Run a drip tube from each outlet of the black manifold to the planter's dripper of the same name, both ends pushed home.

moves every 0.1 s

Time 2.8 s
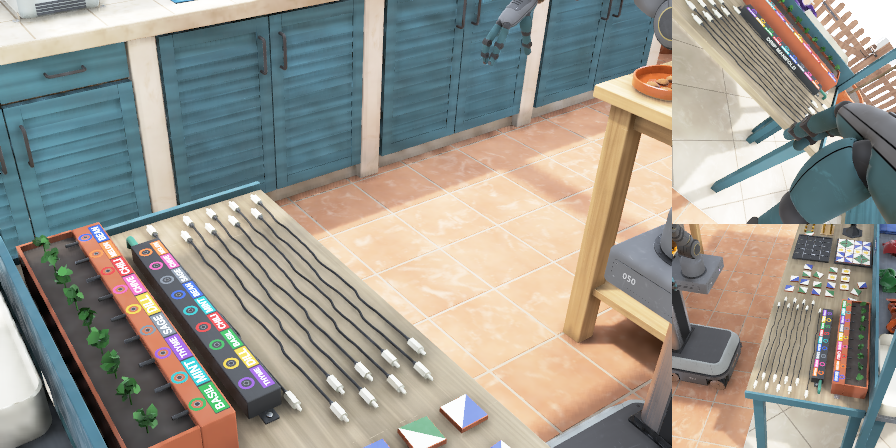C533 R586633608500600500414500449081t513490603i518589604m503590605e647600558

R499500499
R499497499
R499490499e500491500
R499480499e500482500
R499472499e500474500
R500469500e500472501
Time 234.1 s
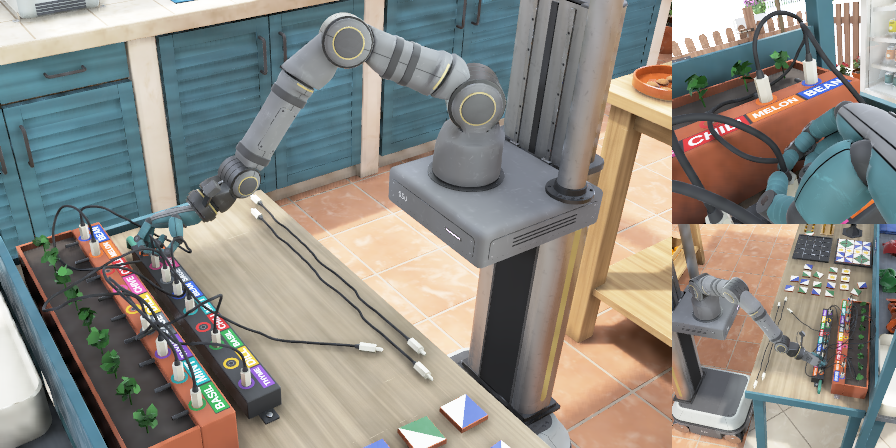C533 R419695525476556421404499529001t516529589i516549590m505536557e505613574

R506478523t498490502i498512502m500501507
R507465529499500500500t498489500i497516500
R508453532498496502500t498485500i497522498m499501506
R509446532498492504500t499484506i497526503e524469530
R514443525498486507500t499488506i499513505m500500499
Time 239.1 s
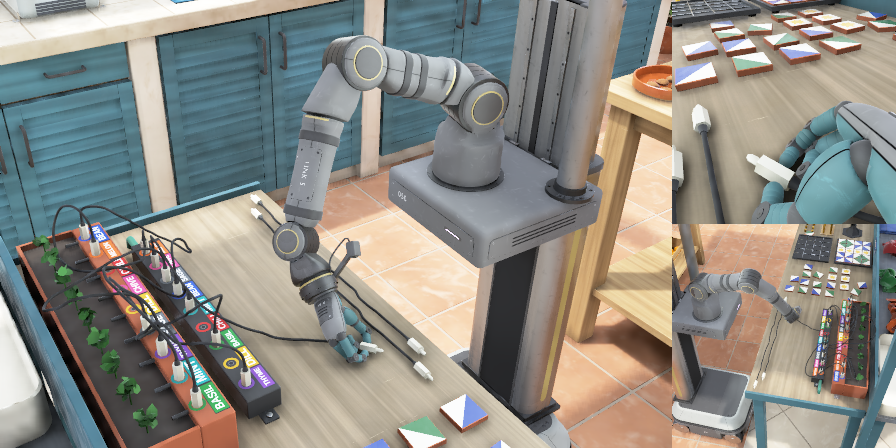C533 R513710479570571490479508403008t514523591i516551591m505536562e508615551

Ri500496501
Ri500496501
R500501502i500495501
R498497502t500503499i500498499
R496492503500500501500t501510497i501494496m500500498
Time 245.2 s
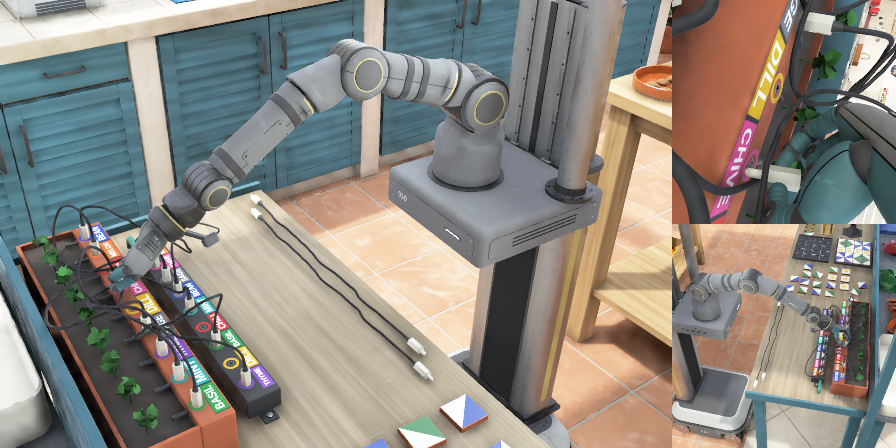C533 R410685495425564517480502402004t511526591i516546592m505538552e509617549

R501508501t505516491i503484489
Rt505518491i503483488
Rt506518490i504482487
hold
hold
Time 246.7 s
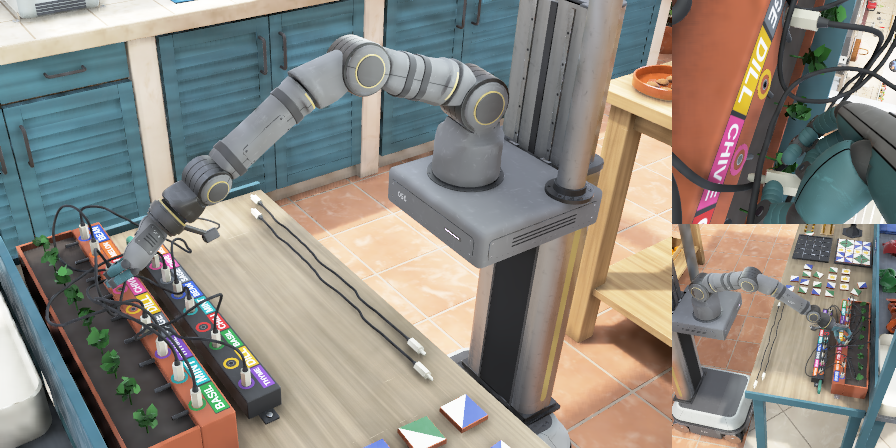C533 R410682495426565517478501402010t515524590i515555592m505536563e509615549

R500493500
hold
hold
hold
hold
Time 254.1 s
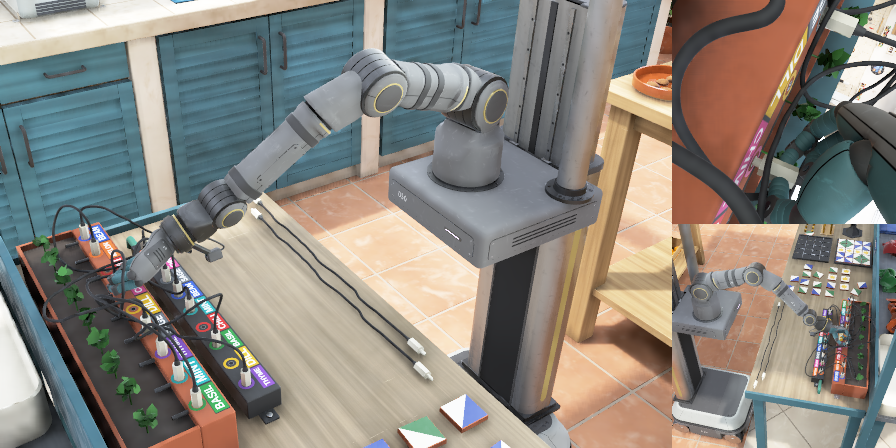C533 R410685495415548519478500403003t513529590i515550591m505537557e516618537

R500491501499500495500t502494501i499506500m500500504
R500486501498500493500m500500502
R501485500498500494500t501497501i500501500m500499503
R500488500499500495500i500499500m500499502
R500492500t500501500
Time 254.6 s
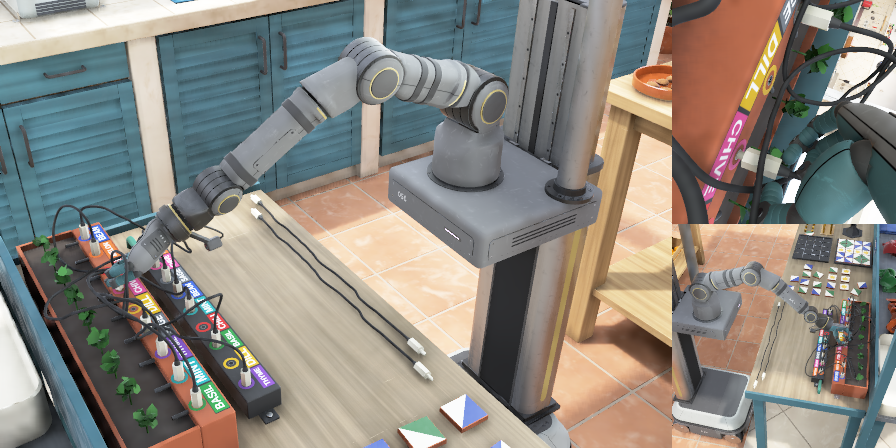C533 R410681495418555519478500403011t515523591i514556591m505537562e514614542

hold
hold
Rt499501500
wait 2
R499500500t500504500i500495500
R499501499
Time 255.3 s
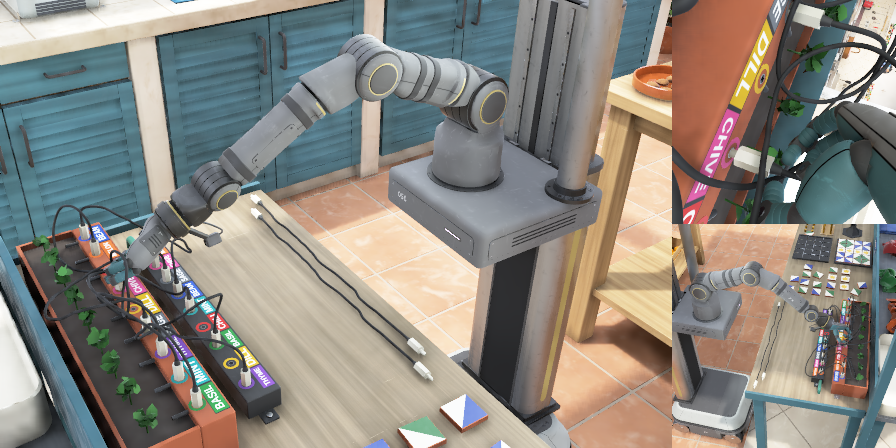C533 R410680495419556519478500403008t514525591i515554592m505536562e514614542

hold
R499502500t500502500i500496500
R499503500
R500505501t500502500
R500506501t500501500
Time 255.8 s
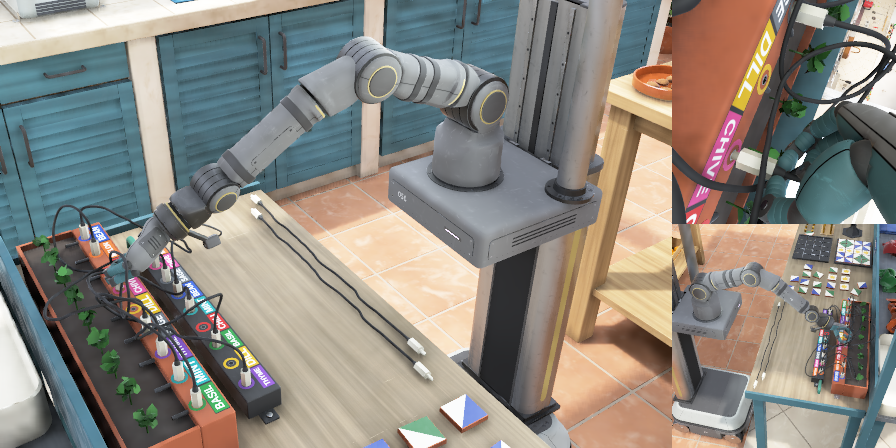C533 R410681494419556519478500403001t515529591i515549592m505536562e514615542

R500508502t501503498i501495498m500500499
R500511502t501510494i502488494m500500498
R500514503t502516490i504483489m500500497
R500516504
R500519505t502513492i500486492m500500497
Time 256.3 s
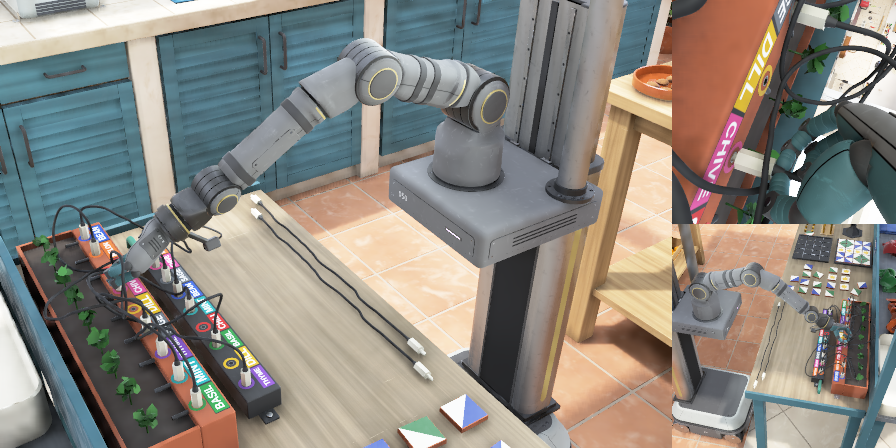C533 R410682494418555518478499403000t514531589i516546590m505536559e513615542

R500520504t503512494i502488494
R500518503t503510495i502489495m500500497
R500519503i502490495
Rt503509496i502490496m500500497
Rt502508496i501491496
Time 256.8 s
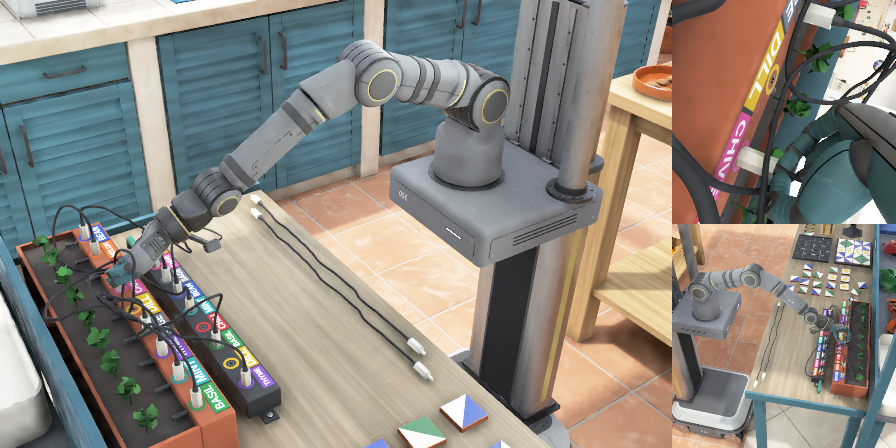C533 R410682495418555518478498402000t514532589i516546589m506536555e513616542

hold
Rm500501499
Ri498492497m500501499
Rt501512495
R504521505t502514494i498493498m500501499
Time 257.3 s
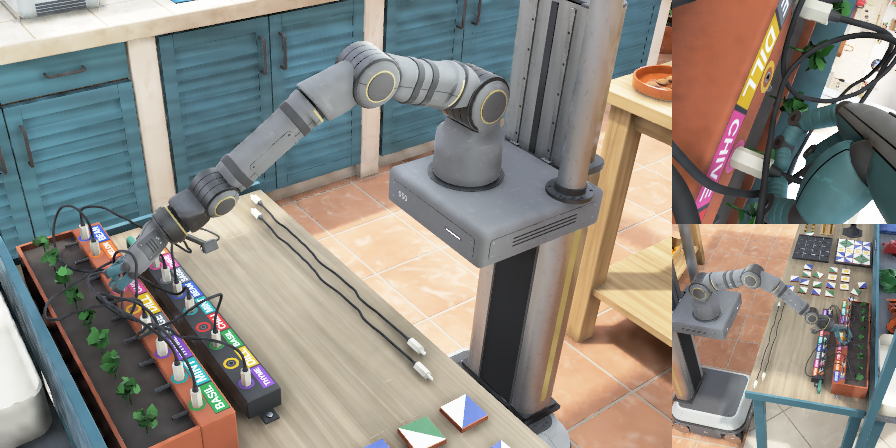C533 R409682494418555517478497403000t514529589i520543588m506537553e513617542

R504520505t502515493i498491497
R503517505i499490496
R501514503t504512494i502490496
R501516503t504510495i502491496
R501517503t503508497i501494498
R501519503t503506498i501495499
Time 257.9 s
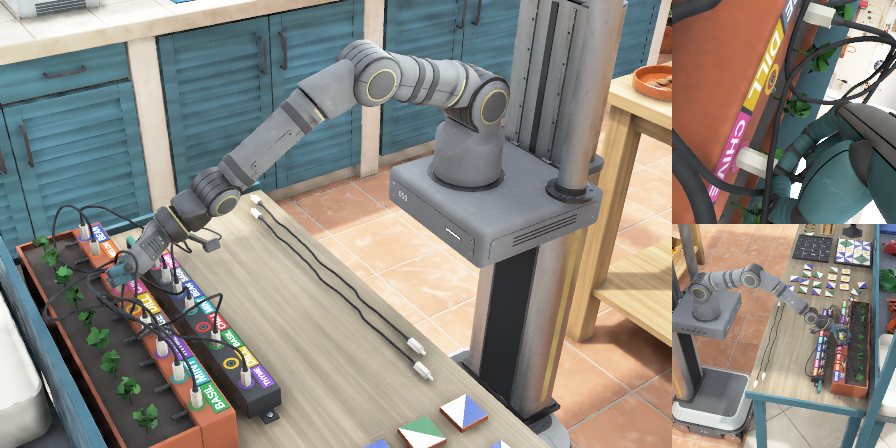C533 R410682495418555518478498402000t512531590i516544589m506538552e513616542

Rt503504498i501496500
Ri501497500
Rt503503498i500497500
hold
Rt502505498i500495500
Rt503507497i501494499
Rt503508497
hold
R501518502t503507497
R500510501t502503498i500498500m500499502
R501501500t502496500i499507502m500498506
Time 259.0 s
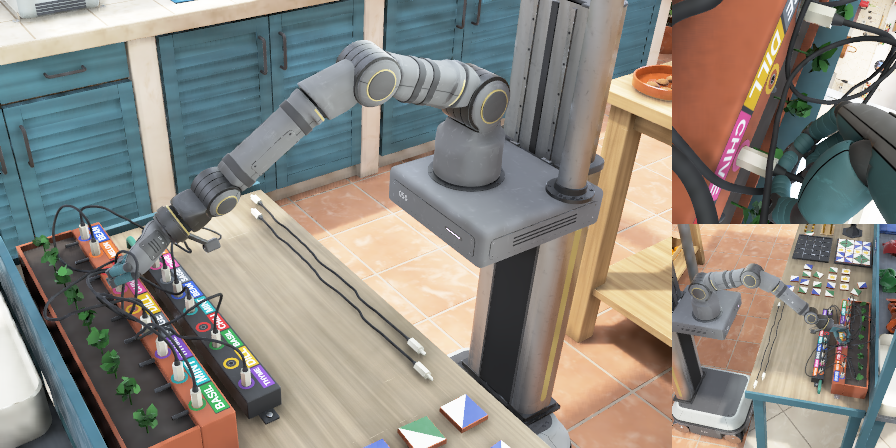C533 R410683495419555518478499403000t513531590i516545589m506537553e513616542

R505496499t502491501i498512502m500499506
R512490497t502497501i499506503
R521481495t501494501i499509502m500500506
R529472494499500500500t500491500i499510500
R534465493497502496500t498486501i498514500
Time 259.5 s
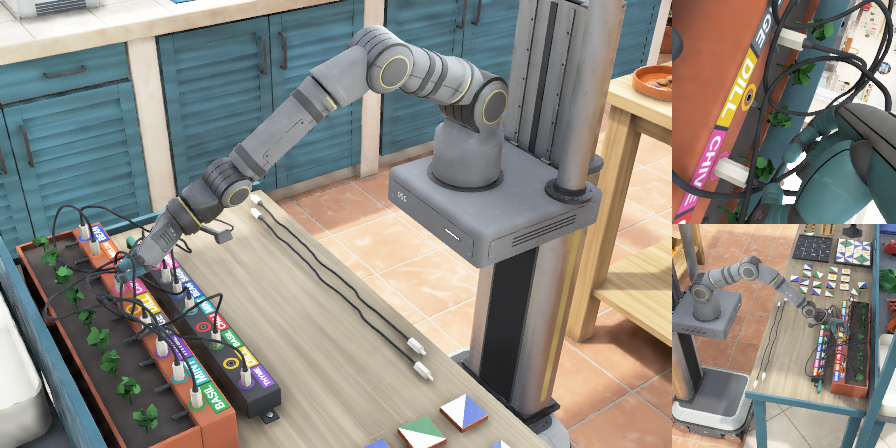C533 R415678493419556518478500402012t515522590i514557592m506536562e518609541

R537461492495504492500t498484504i498516504
R542462491493505488500t499486506i499513506
R547468491491506485500
R552477490489507483500i500503502
R555486490488508481500
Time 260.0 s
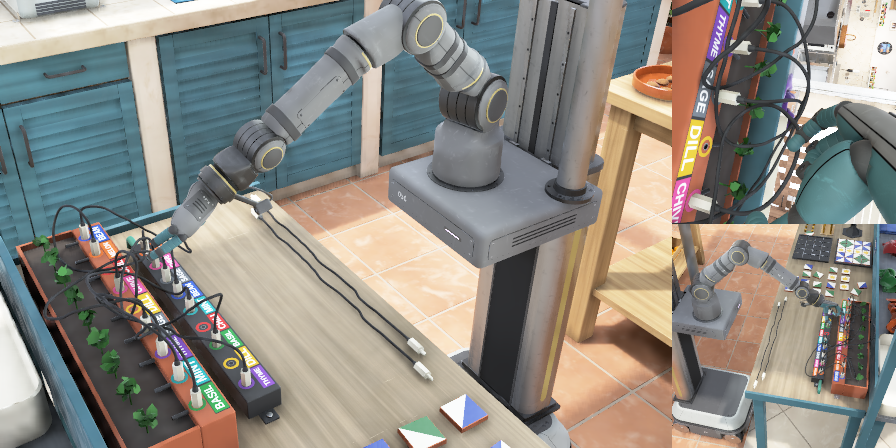C533 R435664489432571516470493405039t513504597i513575597m506536563e530594543

R556494489488508481500
R556498490488508480500
R556501490487508480500
R556502490487508480500
R557503490487508481500
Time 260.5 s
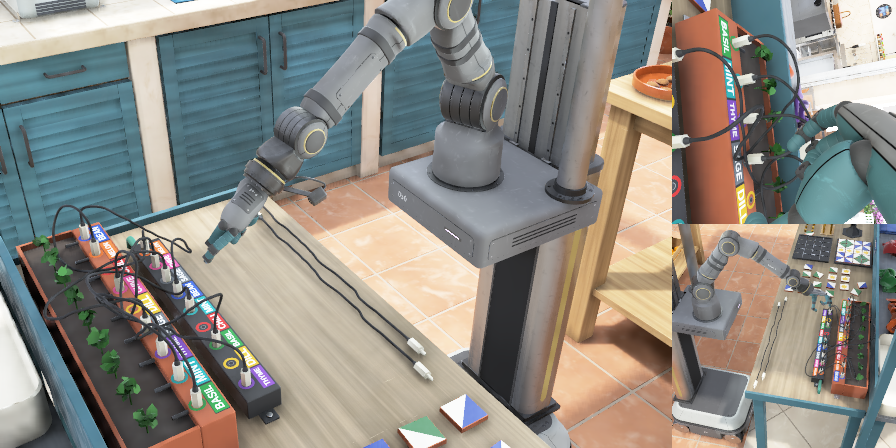C533 R459664485455589508457486411039t513504597i513575597m506536563e541586547

R557503490488508481500
R557503490488508481500
R556503491488508480500
R556503491488508480500
R556503491487508480500
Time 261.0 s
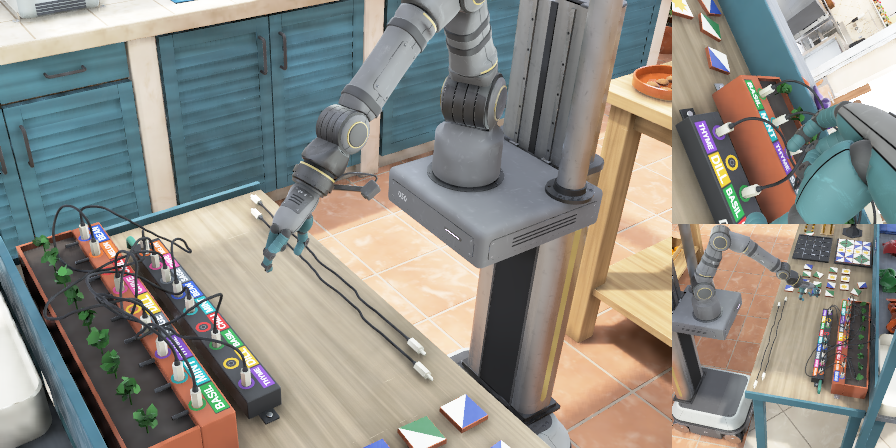C533 R483666480481598496443485419039t513504597i513575597m506536563e549581552

R556504490487508480500
R556504490487508480500
R556506490488508481500
R555509491488508481500
R549514492489507482500
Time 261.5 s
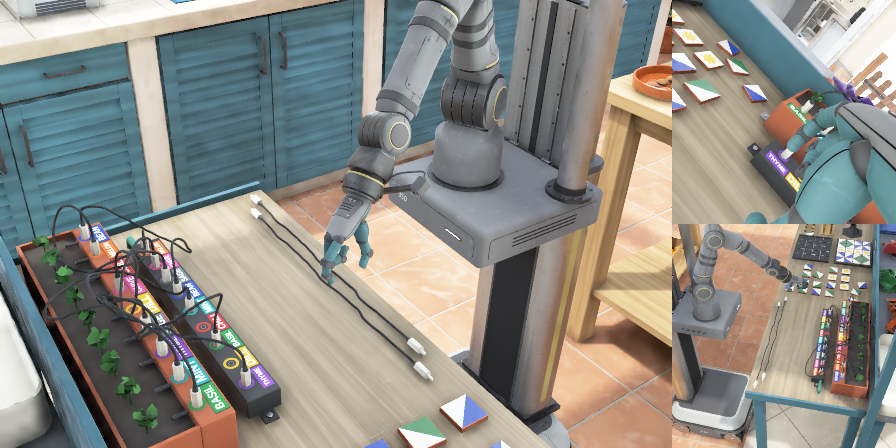C533 R506668475505598479431488429039t513504597i513575597m506536563e553578558

R541518494490507484500
R536523495490506485500t500504496i500496496
R534532494489506484500t500509494i501490494
R532540494488507482500t500512495i501488495
R527548495487507481500t500510497i501490498
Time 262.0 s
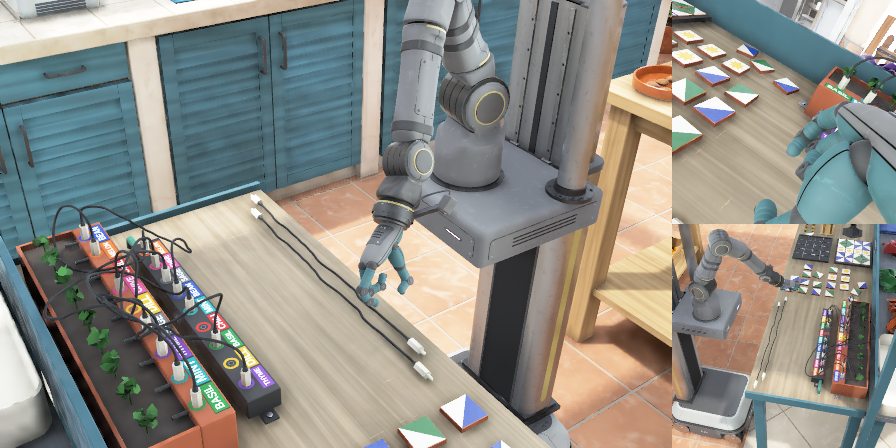C533 R521681473524590464422495437024t513513591i513564592m506536563e542581559

R523551496487507480500
R519551498487507481500i501495500
R515546498488507482500e434559498
R512538499489507484500e446556502
R509529500491506487500t501501500i500499500
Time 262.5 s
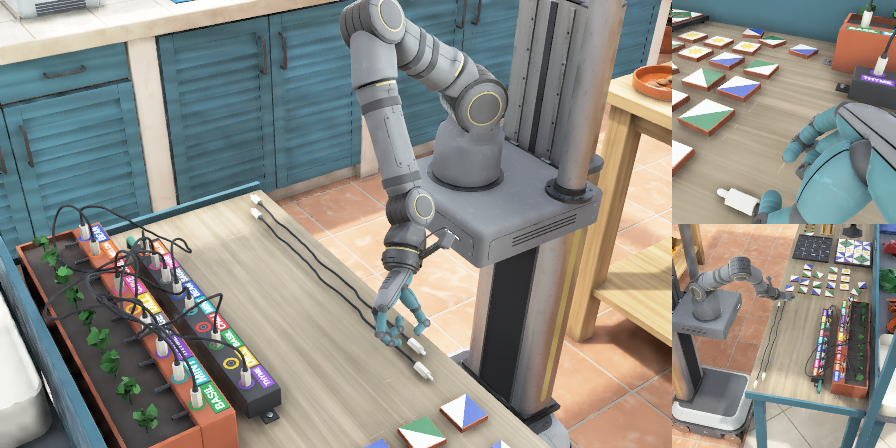C533 R529699471540575447416506445017t513518591i515558592m506536563e516600557

Rt501503500
R503508501t501500500i500499500m500500499
Rt500504499i501494498m500500498
Rt500501500i500501500m499500500
Ri500501500
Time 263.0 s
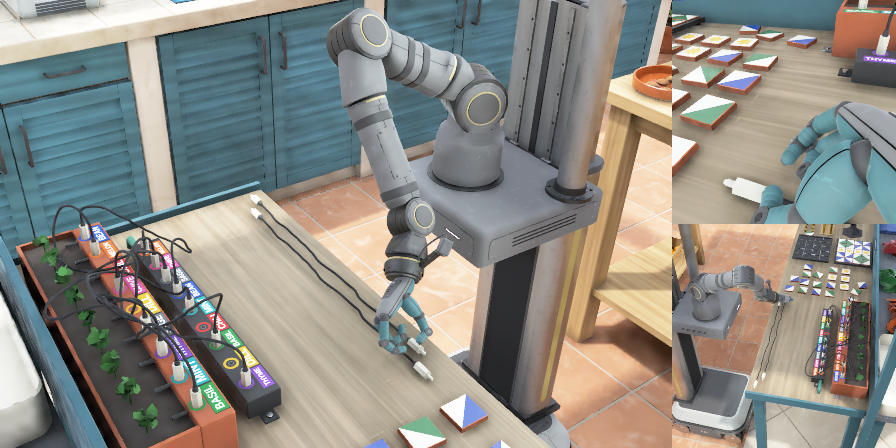C533 R530702471542571443415508447012t514521590i515556591m505536562e510608558

R500500500i499503501m500500501
R501502498
R503506495
R506510492
R507512489
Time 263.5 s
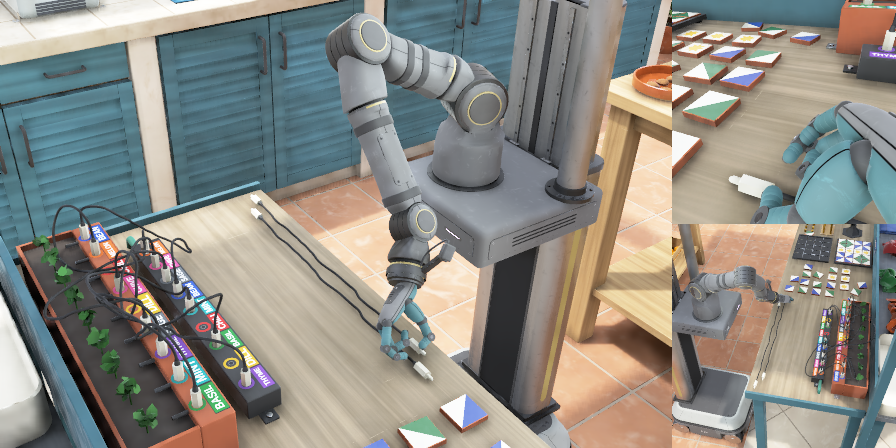C533 R531704469542571443416508447014t514521591i514558592m505536563e510609556

R507515489
R507517490
R505515493
R503511496t500501500i500499500
R501507499t501505500i501495500
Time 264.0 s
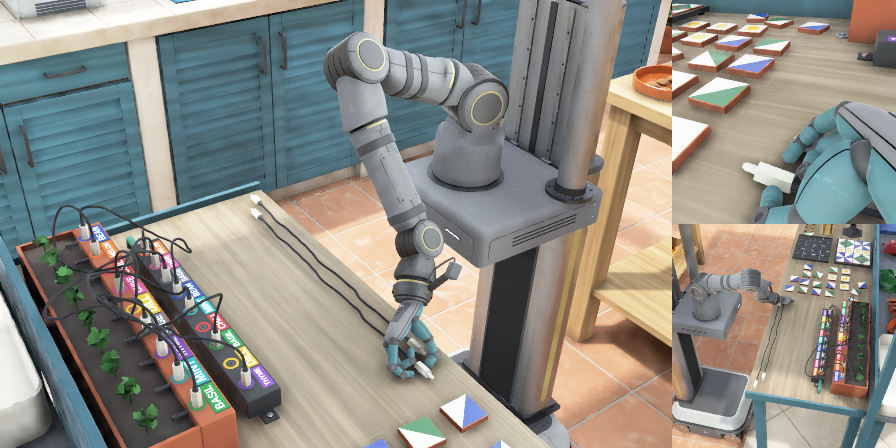C533 R533710466542571443416508447013t514521591i514557591m505536563e509615550

hold
R501504501i500495500
Rt499498499i500496500
Ri500496501
Rt499497500i500496501
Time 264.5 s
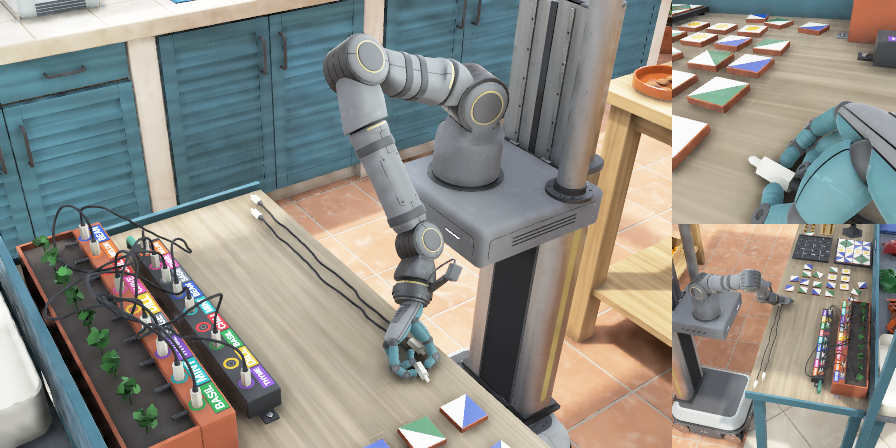C533 R533710466542571443415507447009t514522590i515550591m505536562e509616550

Ri500496501
Ri500496501
R501501501i500496501
R501496501t500502499i500499500
R500489501501499500500t501508497i501496497m500500498
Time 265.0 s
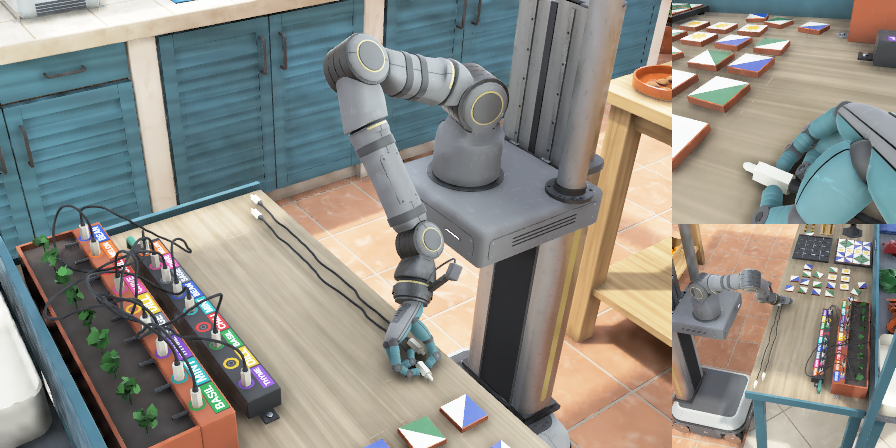C533 R533710466542571443416508447007t514522591i516547592m505536563e509616550

R497477500503498504500t501514494i502491493m500500497
R493466500505496508500t501511496i502491494
R487457499508494513500t501508497i501493496m500500497
R482452499510492516500t501505498i501495497m500500497
R477450499511491518500t501504498
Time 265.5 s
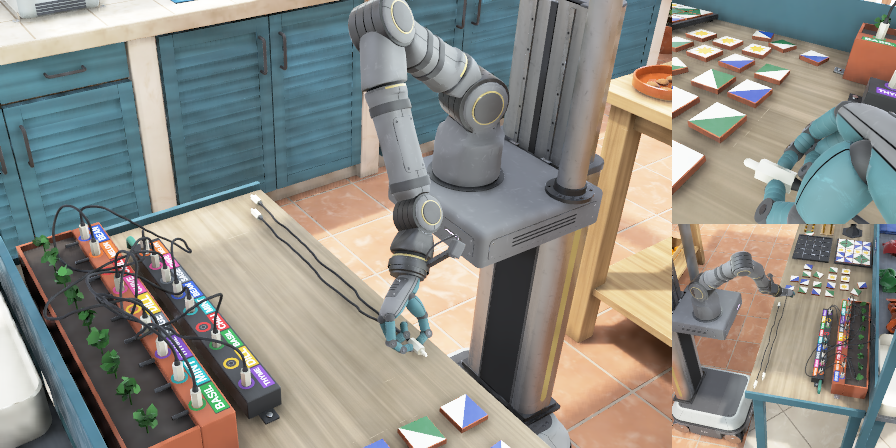C533 R529696466535581453419501441004t514526590i516547591m505536558e519599551

R474450499512491519500m500500497
R472451498512491520500
R473452498512491519500
R476458498510492517500m500500498
R480464498508493514500
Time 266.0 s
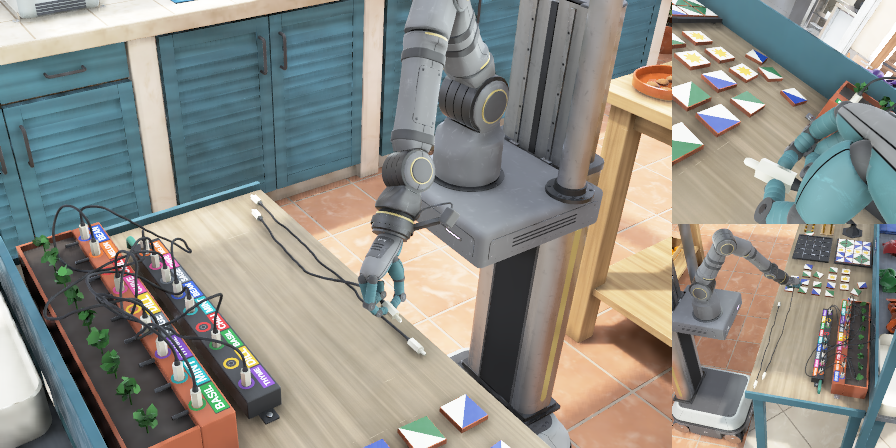C533 R518678466516594471428491431004t515526590i516547590m506536555e542583553

R482470499507494512500i501494497m500501498
R481473498507494511500
R478474498507494512500m500501499
R474475498507494513500t500506497i501493496
R467477498508494515500t501508496i502491495
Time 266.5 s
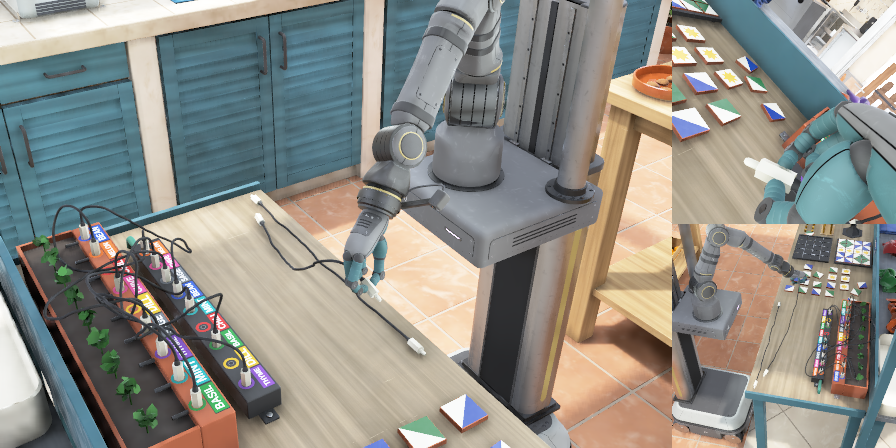C533 R510667465503598481436487424004t514526590i516547591m506538553e557580550

R458481498510493517500t501510495i502489494
R451486498511492519500t501511494i502488493
R446492498512491520500t502513493i502487491
R445496497512491520500
R444498497512491520500t502516491i502484490
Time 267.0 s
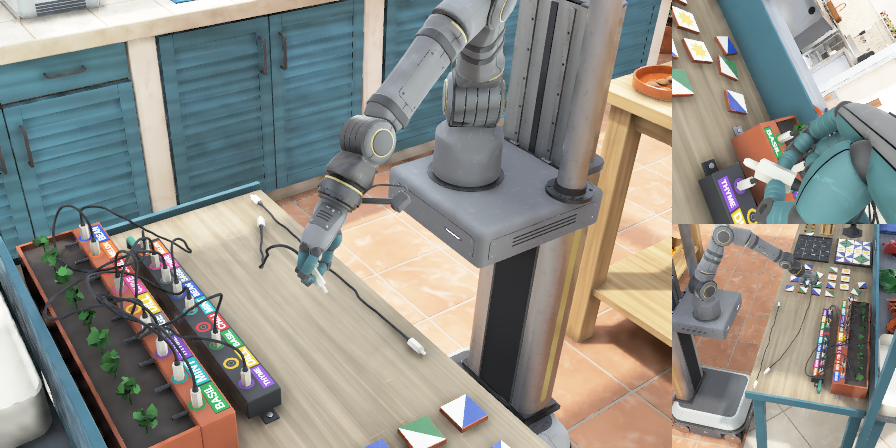C533 R489663464478598496450485415004t514526590i516547591m506538553e557584543

R445498497512490521500
R445498497512490521500
R446502497512490521500
R447508497512491520500
R454519498512491520500
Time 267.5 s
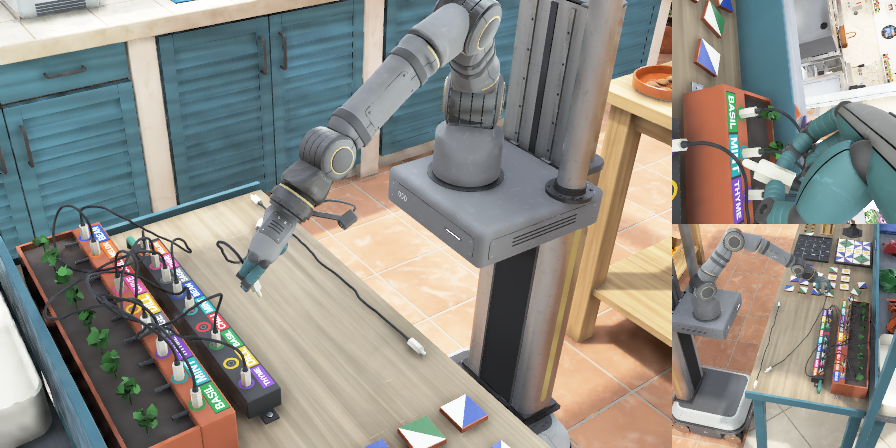C533 R467664463452587507466488407004t514526591i516546591m506538553e550591534

R464531499512491520500
R477543499512490520500
R488550499511490520500
R495551500510491518500t502515492i503485491
R499549501509493516500t502510495i502489494m500500499
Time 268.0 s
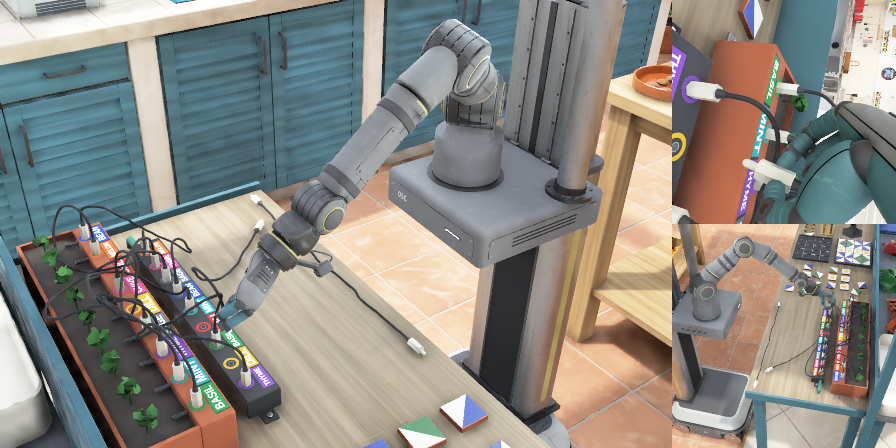C533 R458681463429570512480497402004t514526591i516546592m506538553e545602525

R500541501507495512500t501507496i501492495
R500533501504497507500
R500522501t501509496i502491496e497514493
hold
hold
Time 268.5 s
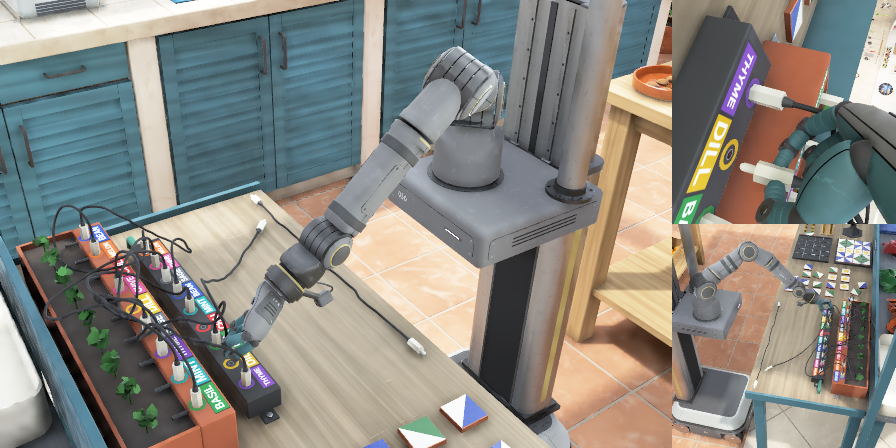C533 R458691463423563513484500401004t513526591i518546592m506538552e546611519

hold
Ri499491495
hold
hold
hold
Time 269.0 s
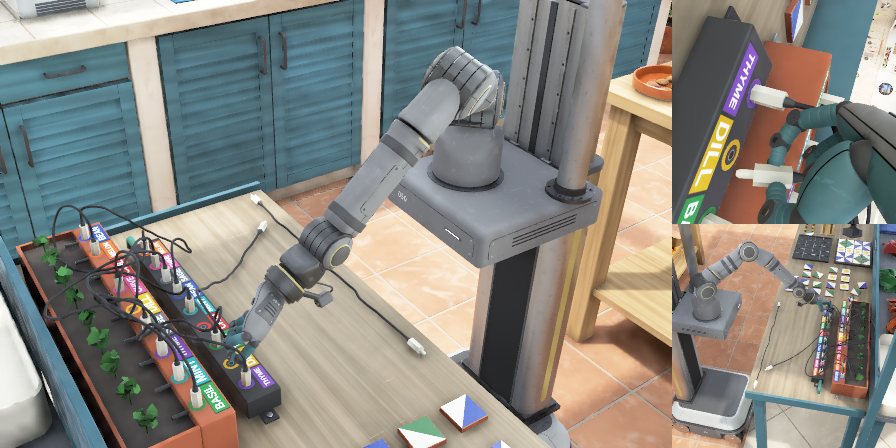C533 R458691463423563513484500401003t512526591i522545592m506538552e546611519

hold
hold
hold
hold
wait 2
R499501500497500500500
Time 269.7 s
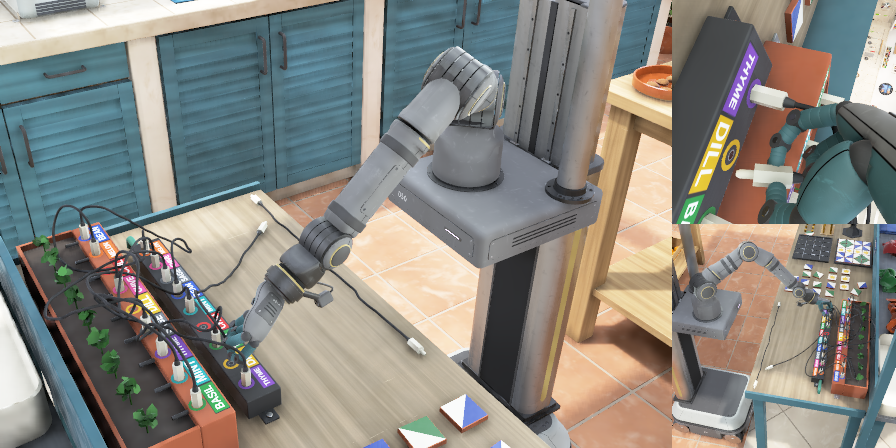C533 R458691463423563513484500401003t512526591i522545592m506538552e546611519

R499501500494500499500
R499501500490500498500
R499501500488500497500
R499501500486500496500
R499502501485500496500
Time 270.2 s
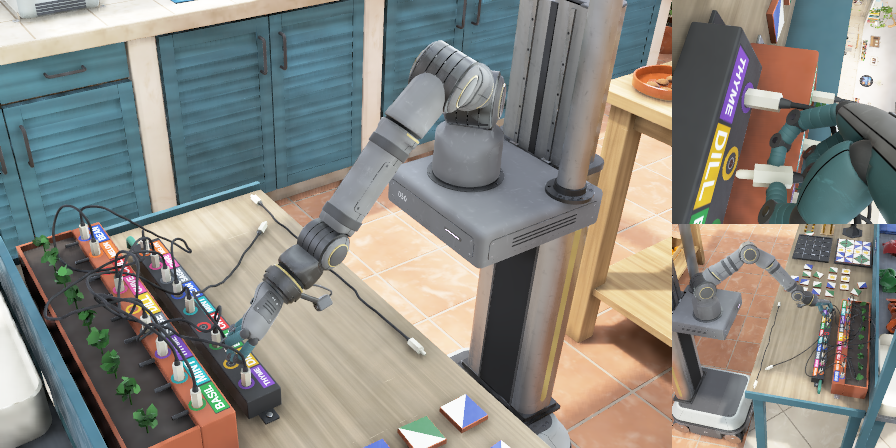C533 R458692462425566503483486402003t512526591i522544592m506538552e541609522

R499502500486499497500
R499502500488499497500
R499502500
R500504500496500499500
R500505501
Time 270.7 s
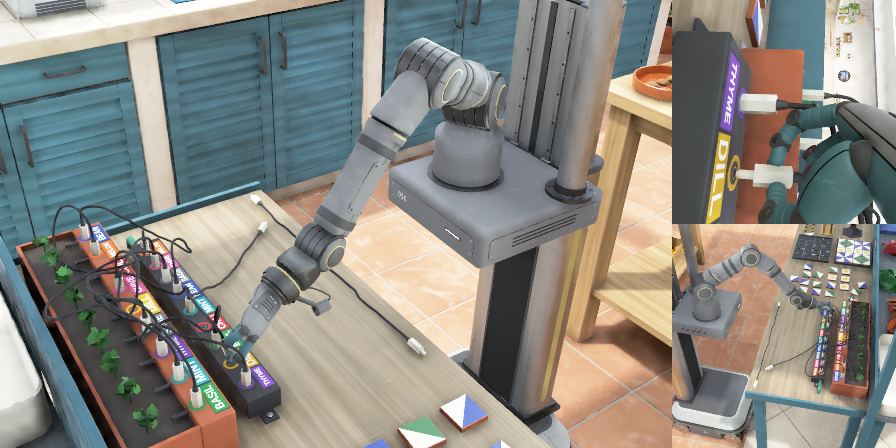C533 R458694462427568494483475405003t512526591i522544592m506538552e536609525

R500507501
R499507501
R500509502
R500511502t504511495i495491495
R500512503t505513494i496490494
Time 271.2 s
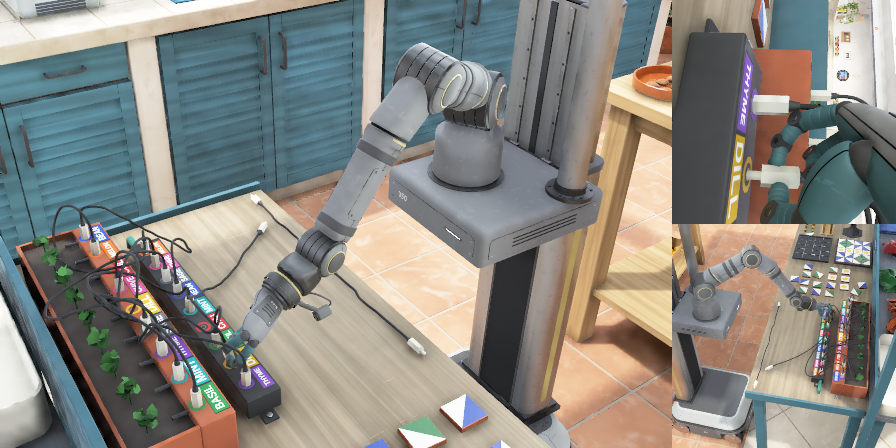C533 R458696462427568494483474405003t511526591i521545593m506538552e535611524

R499510502t505514493i497488492
Rt506516492i500484489
Rt506518490i504482487
Ri504482487
hold
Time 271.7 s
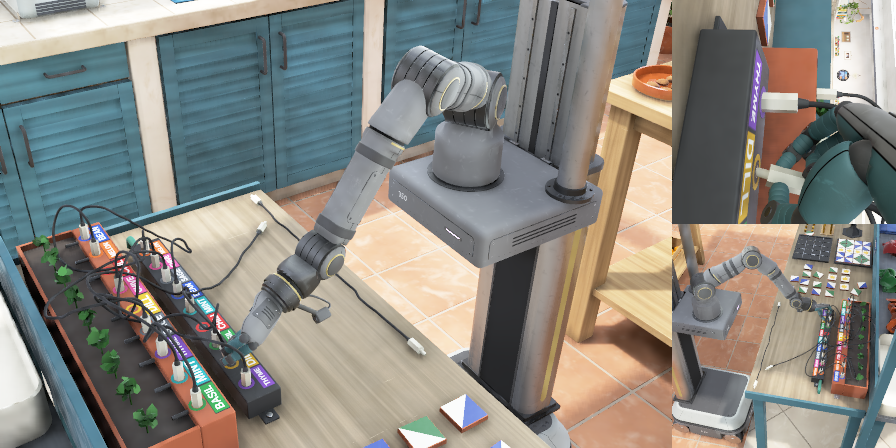C533 R457697462427568494483474405003t511526591i515546593m506538552e535612524

hold
hold
hold
hold
R502504500t506523486i505479482
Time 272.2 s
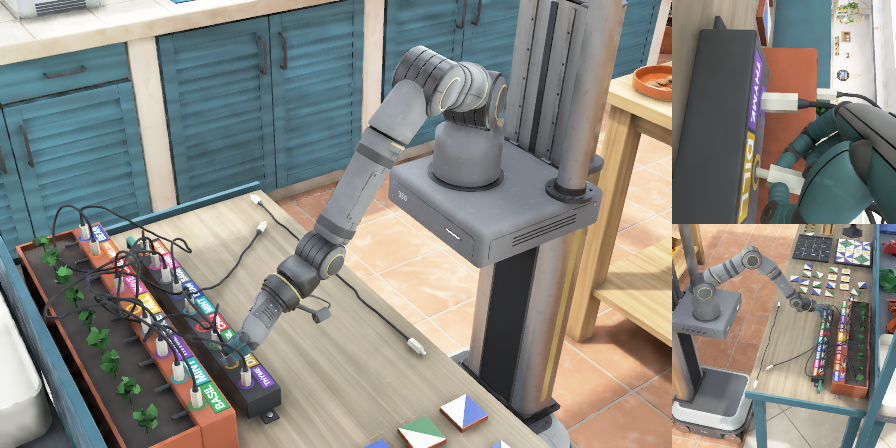C533 R457697462427568494483474405003t511526591i516546593m506538552e535612524

R504504500t507524485i506478481
R504505500
R503506501
R502507501
hold
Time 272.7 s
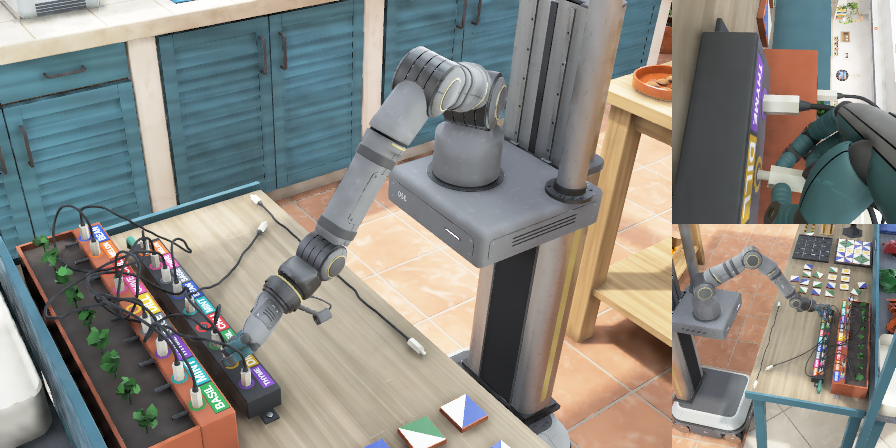C533 R458698462427568494483474405002t509527591i515546593m506538552e535612523

R502506501
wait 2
R503506501t510526481i507475477
R504506501
R505507501t510527480i507475476
R504507501
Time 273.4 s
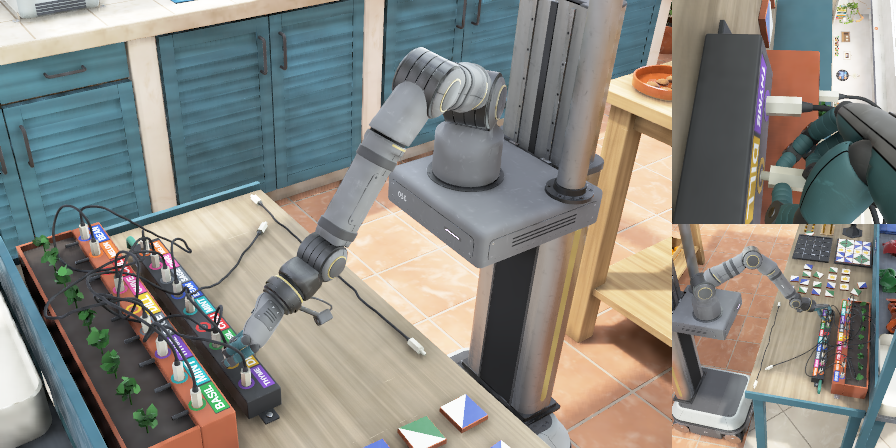C533 R458698462427568494483474405002t509528591i515546593m506538552e535612523

hold
R503507501
hold
hold
hold
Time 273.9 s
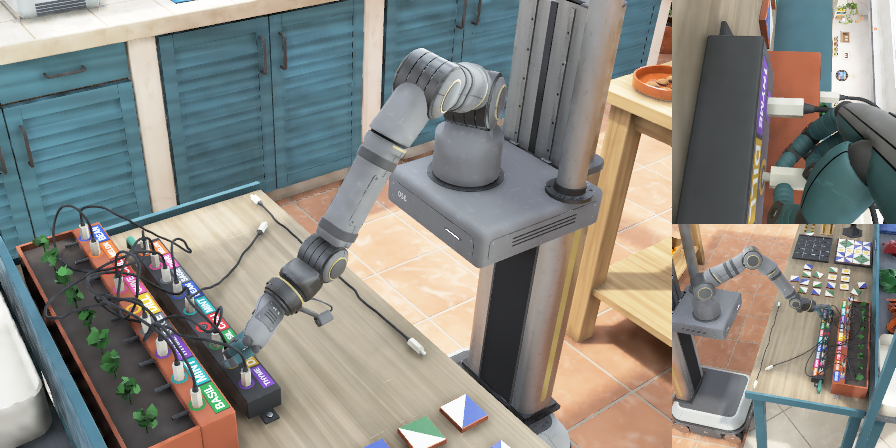C533 R458698462427568494483473405001t508528590i515546593m506538552e535613523

hold
R503504502t509521487i505479484
R503502502t504508497i502492496
Rt500499500i500501500
R502500502501499499500t500498500
R501497502505496500500t500497500i498501500
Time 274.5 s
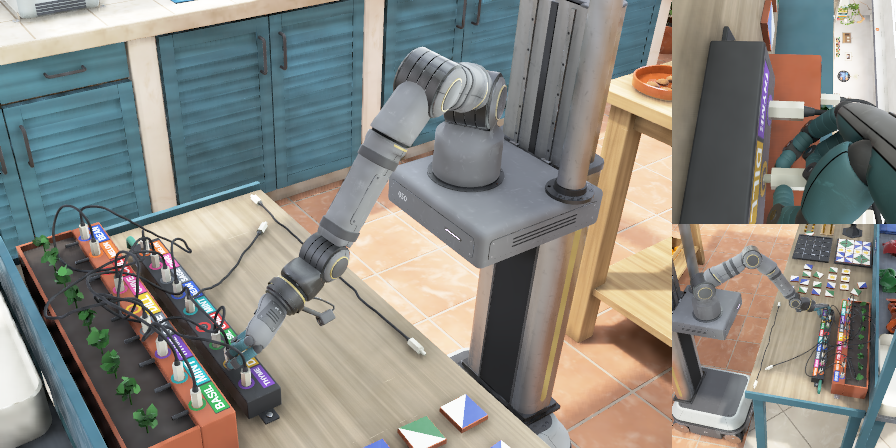C533 R459699462427568494484474405004t507527591i515548593m506538552e535612523

R499492501510491500500i499501499
R498488501513488501500t502495500i499506499m500500502
R498485501515486501500t504495500i499508498m500499505
R498486501514486501500t505498500i499506499
R498486501513487501500t505501500m500500505
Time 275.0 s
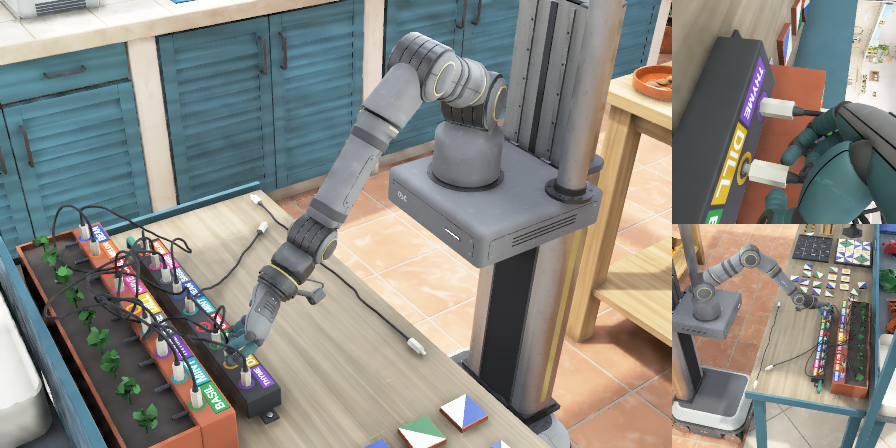C533 R459694462427569494500492400012t511522591i514555592m506537557e533608527

R499489501510490501500t504503500m500500505
R499492501507494501500m500500505
hold
hold
Ri500501499
hold
